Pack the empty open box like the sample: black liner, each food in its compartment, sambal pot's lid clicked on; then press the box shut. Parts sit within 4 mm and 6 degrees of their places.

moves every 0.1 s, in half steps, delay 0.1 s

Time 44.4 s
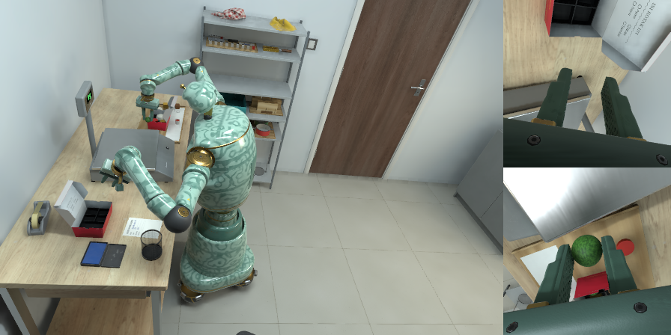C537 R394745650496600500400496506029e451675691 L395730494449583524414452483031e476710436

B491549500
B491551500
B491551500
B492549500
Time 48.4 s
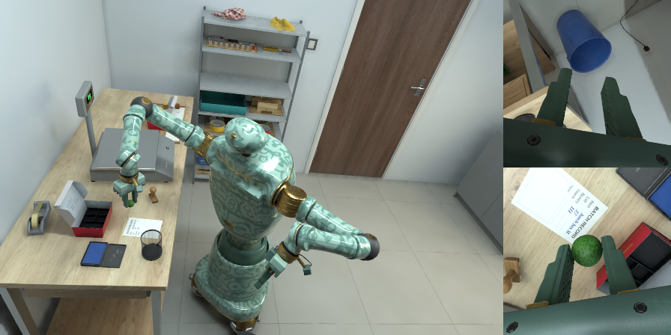C537 R422745484497600497443496418029e415675553 L555730404453583470469452418031e647710446

B488500551
B489500543
B491500535
B493500527
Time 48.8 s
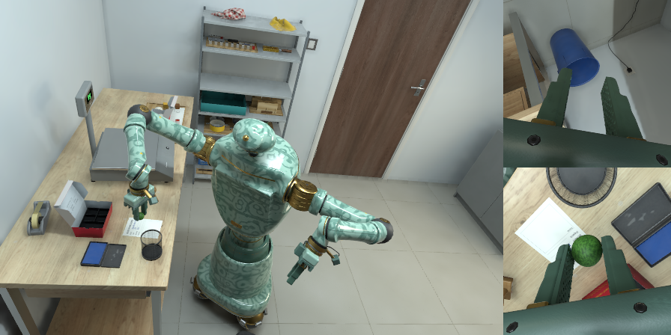C537 R435745471498600497455496411029e418675539 L578730410457583463481452414031e662710464

B496500518
B498500509
hold
hold
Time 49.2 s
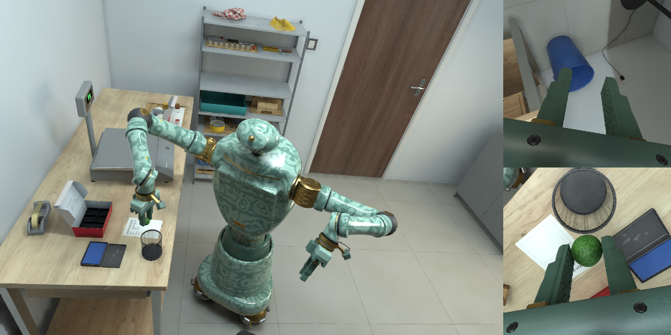C537 R440745467498600497459496409029e419675536 L585730413459583461485452413031e666710469

hold
hold
R472506514500512500500
R443514528500526500500
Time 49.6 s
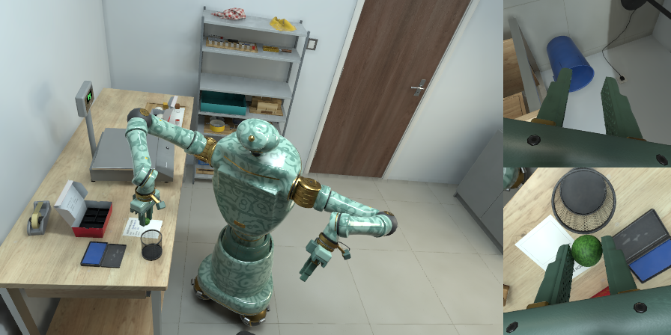C537 R438745468498600497457496410029e418675537 L585730413459583461485452413031e665710469

R423520539499536502500
R416522541499538502500
R416522541499538502500e479532552
R415522543499538502500
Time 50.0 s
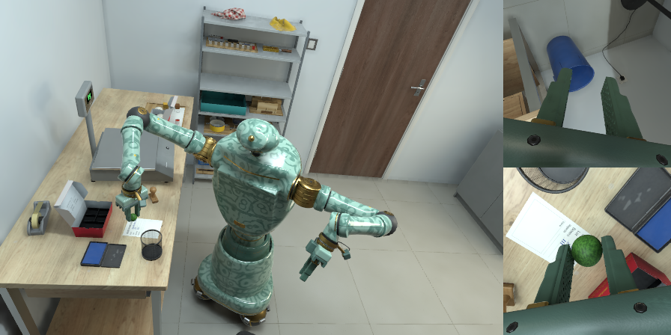C537 R421750476497600497435496425029e414680548 L585730413459583461485452413031e665711469

R413522542499538502500
R413522542499538502500
R414522540499538502500
R414520540499540504500
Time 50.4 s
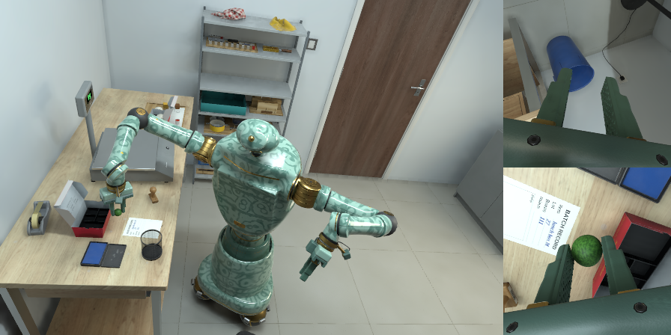C537 R403755485496600497416495445029e411686557 L585730413459583461485452413031e665711469

R413522542499540504500e492530531
R413522542501538503500e493530523
R413522542501538503500
R416522541499538502500
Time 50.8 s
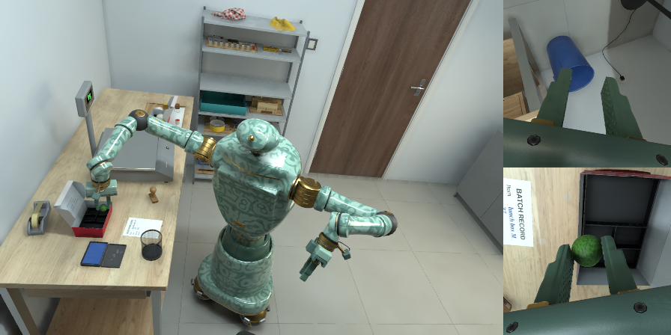C537 R385760494494600499405494471029e410692562 L585730413459583461485452413031e665710469

R424520537499536504500
R435516532499530502500
R461508519499518502500
hold
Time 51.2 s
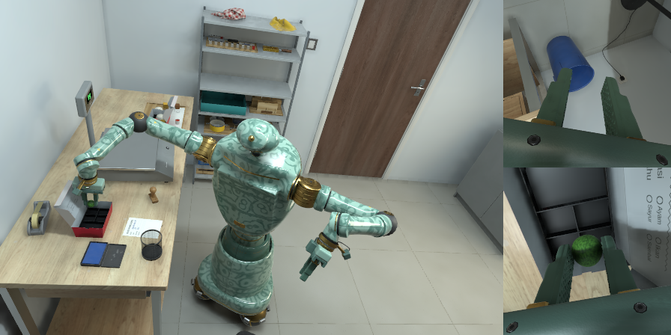C537 R372764500494600500401494491029e409695563 L585730413459583461485452413031e665710469

hold
hold
R500500500
hold
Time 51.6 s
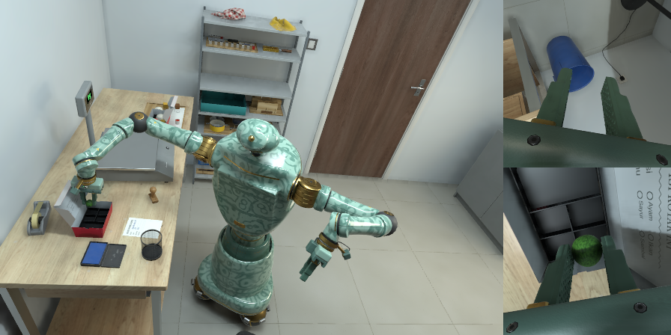C537 R372764500493600500401493492029e409695563 L585730413459583461485452413031e665710469

R496504511
R490512532
R486526539
R489540530
